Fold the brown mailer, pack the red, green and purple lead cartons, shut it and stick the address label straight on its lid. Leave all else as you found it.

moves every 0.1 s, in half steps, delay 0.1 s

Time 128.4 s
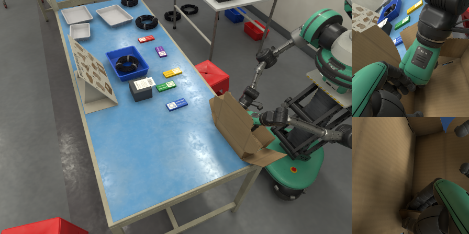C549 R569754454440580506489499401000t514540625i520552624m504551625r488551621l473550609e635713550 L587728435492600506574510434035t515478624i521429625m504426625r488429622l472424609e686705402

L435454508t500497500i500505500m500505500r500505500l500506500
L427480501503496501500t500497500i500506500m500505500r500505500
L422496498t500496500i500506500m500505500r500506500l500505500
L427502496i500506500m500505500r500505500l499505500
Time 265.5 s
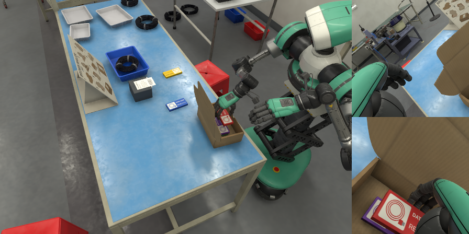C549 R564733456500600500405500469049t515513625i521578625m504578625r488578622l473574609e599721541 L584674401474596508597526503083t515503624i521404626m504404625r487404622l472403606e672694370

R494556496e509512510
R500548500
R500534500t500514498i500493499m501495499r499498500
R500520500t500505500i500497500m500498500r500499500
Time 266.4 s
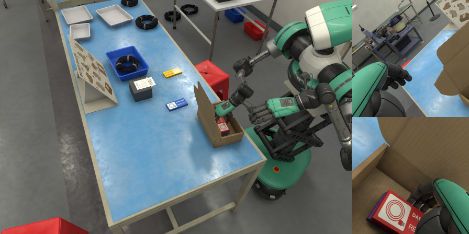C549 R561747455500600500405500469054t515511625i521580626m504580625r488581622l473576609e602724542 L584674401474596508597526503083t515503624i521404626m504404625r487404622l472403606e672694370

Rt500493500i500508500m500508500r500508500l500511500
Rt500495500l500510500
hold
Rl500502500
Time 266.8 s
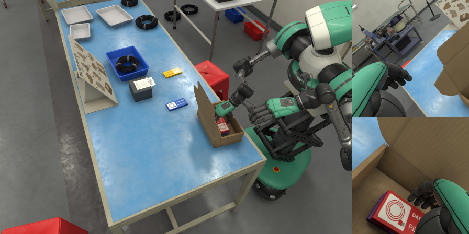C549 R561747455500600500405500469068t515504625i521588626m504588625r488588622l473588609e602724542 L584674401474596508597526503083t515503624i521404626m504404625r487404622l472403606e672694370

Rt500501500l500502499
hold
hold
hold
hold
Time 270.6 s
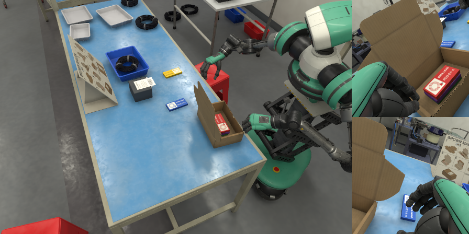C549 R549712506488591461406477475041t515519625i521575625m504575625r488576622l473578609e620720590 L586721429478593529595527485000t515460625i521448626m504449626r487449621l472447610e689718379

R456512493477532495500 L456520552489496499500t502480491i499513495
R456512493475532495500 L454514553483494499500t501490496i499507497m500503499
R455512491475532495500 L453510551479492499500t501499500i499503499m500500501
R455514491477530495500 L453510551476490497500t501500500
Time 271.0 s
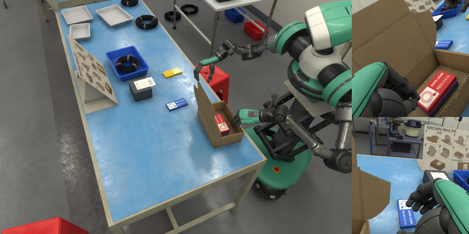C549 R537714504481583448402479503041t515519625i521575625m504575625r488576622l473578609e619726583 L576727442478595523595526484000t515456623i522449626m504451624r487449621l472447610e675724386

R455512491477530495500 L453512549478490497500i500503499
R455512491477532495500 L457522541480492498500t500498499i500503499m500500499
R455512491477532495500 L462534531485494499500
R456512489477532495500 L474546517
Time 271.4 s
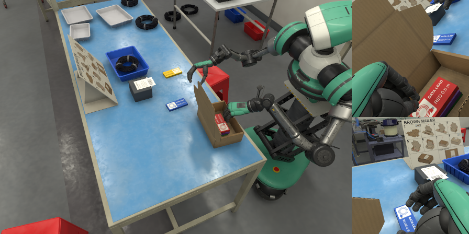C549 R527717502472574440405486528041t515519625i521575625m504575625r488576622l473578609e618731573 L566730451479598507597521486000t515458624i522449626m504451625r487449621l472447610e659727395

R456512489477530495500 L482552504
R456512489477530495500 L491548497
R456512489477532495500 L495538497
R456512489477532495500 L497530499
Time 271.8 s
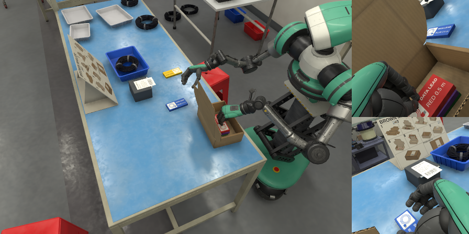C549 R517719500461565435413497549041t515519625i521575625m504575625r488576622l473578609e617734562 L562740453480598503597521487000t514458624i522449626m504450625r487449621l472447610e658729399

R459512490480530496500 L500526500
R475508493487520498500 L502516499t501498499
R491504497 Lt502488496i499508497m501504499
Lt503479490i498515494m501507497
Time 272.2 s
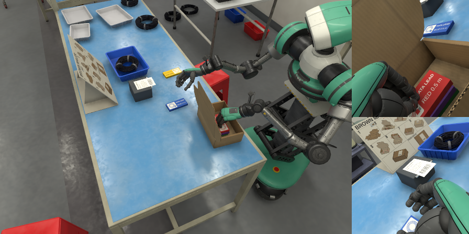C549 R509721498450557435424507565041t515519625i521575625m504575625r488576622l473578609e615735552 L562744452479598504597522487000t514456623i522448626m504450625r487449621l472447610e660730399

R498500501 Lt504475487i498517492m501508496
Lt504475487i498517492
hold
Li500519492
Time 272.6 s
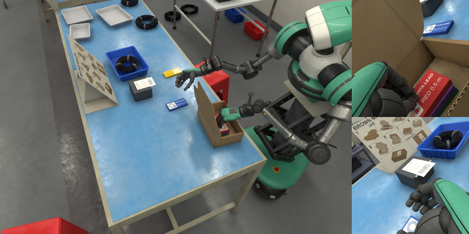C549 R509721498449557435425507565041t515519625i521575625m504575625r488576622l473578609e615735552 L561744453479598503597522487000t514454622i519448626m504451624r487449621l472447610e660730399

R497500499
L500510500
L500510500499500498500
Li497517492
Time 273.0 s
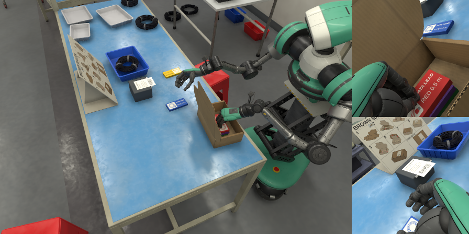C549 R509721498449557435425507565041t515519625i521575625m504575625r488576622l473578609e615735552 L561744453479598503597522487000t514453622i522449626m504451624r487449621l472447610e660730399

hold
R506498492499500503500
R516496478498500507500e511508501 L500514500
R529496474497498509500
R537496484495496512500
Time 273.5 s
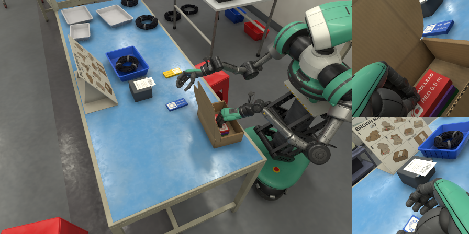C549 R510720496448555435424506565041t515519625i521575625m504575625r488576622l473578609e616736552 L561744453478598503597522486000t514453622i522450626m504451624r487449621l472447610e660730399

R542496493495492510500
R547496495496488508500
R552498485497486505500
R554500472499484503500t500495500
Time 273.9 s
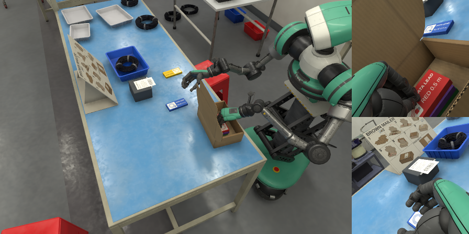C549 R519719494448550431421502561037t515522625i521575625m504575625r488576622l473578609e623740555 L561744453478598503597522486000t514453622i522450626m504451624r487449621l472447610e660730399

R545498464500478500500t500494500
R529492467501470497500t501494499e491488530 L502514499
R515488474501464496500t501495499
R510486478503460495500t501496500
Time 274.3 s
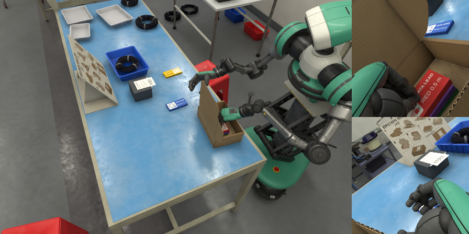C549 R528718489457549424414502551040t514520624i521575625m504575625r488576622l473578609e626740560 L561744453478598503597522486000t514453622i523450626m504451624r487449621l472447610e660730399

R510486478503460495500t501493500i500503500m500503500r500502500l500502500
R508484479503462495500t502493500
R507488475501462496500t503491501
R504490467501460496500
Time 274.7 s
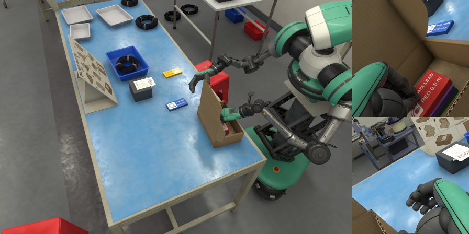C549 R531716483484552416403505522042t513519623i521577625m504577625r488577622l473579609e619735566 L561744453478598503597522486000t514453622i523450626m504451624r487449621l472447610e660730399

R502492461503460495500t504490501
R497494459503462497500t505492501
R497498463503468497500t502500500r500498500l500497500
R498498473501476497500t501512500i500496500m500498500
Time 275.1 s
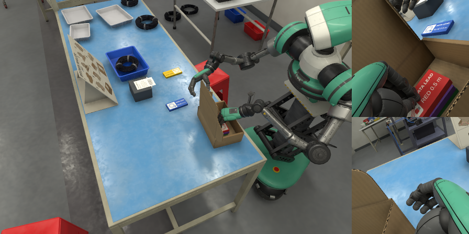C549 R533714477509554416400507494051t515511624i521578625m504578625r488578622l473580609e611729566 L561744453478598503597522486000t514453622i523450626m504451624r487449621l472447610e660730399

R498498482501482497500t501522497i500492499m500496499r500495500l500495500
R499500484502484499500t502529494i500487498m500493498
R498500482502486499500t502523494i500488498m500492498r500495500l499495500
R498500482504484499500t502517495i500489498m500493499r500496500
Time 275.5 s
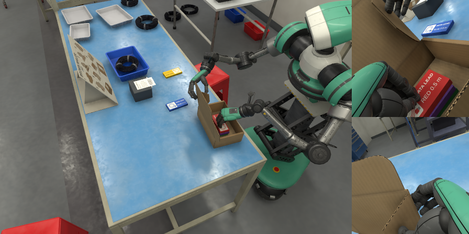C549 R533714473522554419402509480034t515525623i521572625m504575625r488574622l473576609e606726562 L561744453478598503597522486000t514453622i523450626m504451624r487449621l472447610e660730399

R497498484502486499500t501506499i500490498m500494500r500496500l500497500
R496498489500490500500t501505499i500490498m500495500r500494500l500494500
R496498493500492500500t501502501i500493499r500494500
R494498496500492500500t502506499
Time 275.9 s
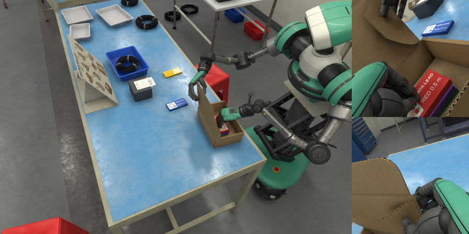C549 R533714470530555422405510470011t515538620i521564623m504566623r488569622l472571609e603723559 L561744453478598503597522486000t514453622i523450626m504451624r487449621l472447610e660730399

R494498496500494500500t502510497i500495499m500498500
R494500496500494500500t503513495i500494498
R494500494500494500500t503514493i500492497m500497499
R494500494501492502500t502508497i500494498m500499500
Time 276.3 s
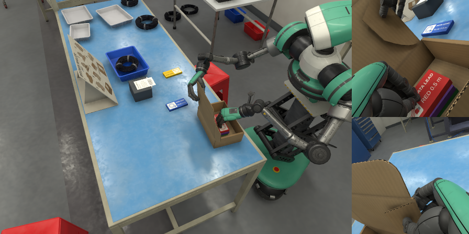C549 R532713469534556424407510465006t515540621i521560623m504563623r488564622l472567609e602722558 L561744453478598503597522486000t514453622i523450626m504451624r487449621l472447610e660730399

Rt502507498i499492498m500496500r500496500l500495500
R497498499t502510497i499491498
Rt503513495i500489497m500496500 L502514499
Rt503515493i500489496m500497499
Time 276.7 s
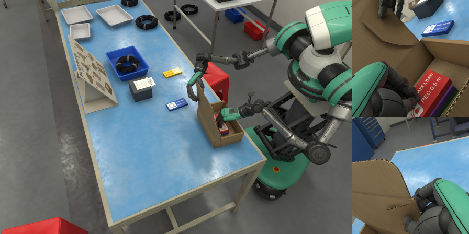C549 R532713469537556426408509461003t515542621i520559623m504559623r488561622l472563609e600721557 L561744453478598503597522487000t514453622i523450626m504451624r487449621l472447610e660730399

R499500498t503518492i500486495m500495498r500498500l500498500
Rr500497500l500497500
Rr500497500
Rt503519492i499486495m501495499r500497500l500498500
Rl500498500
